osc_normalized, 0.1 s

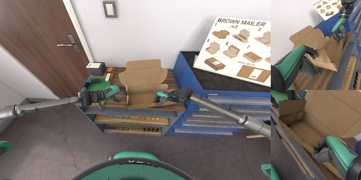R 449 -122 818, -11 18 -98, 90 43 -3, 0, tips 16 39 123, 21 52 125, 4 50 123, -12 46 120, -28 50 109. L 449 110 877, 23 -37 -90, -71 56 -42, 40, tips 15 -19 125, 24 -74 125, 6 -74 125, -10 -41 66, -21 -39 60. Base. Head 3 45. Camera 110 5 1350, 65 4 -76, 5 -100 0

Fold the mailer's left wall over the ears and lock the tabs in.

[0.000, 0.000, 0.000, 0.000, 0.000, 0.000, 1.00, 0.000, 0.000, 0.000, 0.000, 0.000, 0.000, 0.000, 0.000, 0.000, 0.000, 0.000, 0.000, 0.000, 0.000, 0.000, 0.007, -0.020, -0.013, -0.019, -0.078, -0.087, 0.16, 0.000, 0.000, 0.000, 0.000, 0.000, 0.000, 0.000, 0.000, 0.000, 0.000, 0.000, 0.000, 0.000, 0.000, 0.000, 0.000, 0.000, 0.000, 0.000, 0.000]
